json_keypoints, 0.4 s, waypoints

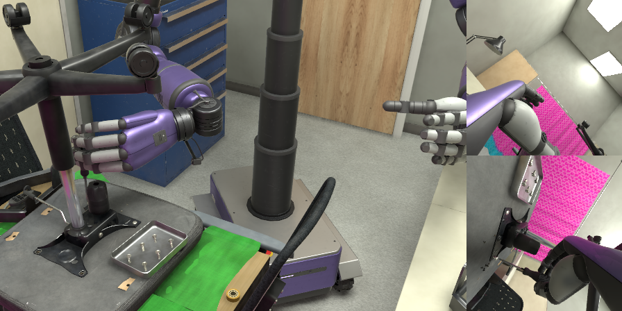R 444 -721 909, -45 -87 -18, 88 -47 11, 26, tips 27 55 217, 37 106 219, 8 109 219, -22 104 212, -48 107 191. L 754 12 1081, -18 -98 10, -96 15 -24, 168, tips 26 18 216, 37 -182 218, 7 -183 219, -22 -184 213, -49 -181 180. Camera 1647 -705 1605, -81 26 -52, 29 96 2
{"right": {"points": [497.4, -616.0, 931.3, 423.3, -710.1, 906.8, 463.8, -731.9, 911.7], "thumb": [27.3, 55.3, 217.4], "index": [36.9, 106.5, 219.2], "middle": [7.6, 109.0, 218.7], "ring": [-21.5, 103.8, 211.7], "little": [-48.3, 106.6, 190.9]}, "left": {"points": [775.4, 129.4, 1068.6, 663.4, 26.5, 1058.2, 843.6, -2.4, 1103.2], "thumb": [26.3, 18.5, 216.2], "index": [36.8, -182.3, 218.3], "middle": [7.0, -182.9, 219.3], "ring": [-21.9, -184.0, 212.7], "little": [-49.1, -180.7, 180.0]}}

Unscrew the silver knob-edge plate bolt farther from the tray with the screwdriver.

{"right": {"points": [496.8, -616.0, 935.2, 429.5, -713.7, 911.3, 457.7, -728.7, 914.7], "thumb": [27.3, 83.3, 208.4], "index": [35.9, 88.3, 213.1], "middle": [6.5, 104.2, 218.0], "ring": [-21.5, 101.8, 211.7], "little": [-48.5, 107.3, 190.9]}, "left": {"points": [775.7, 129.6, 1067.5, 663.8, 26.6, 1057.1, 844.0, -2.2, 1102.2]}}
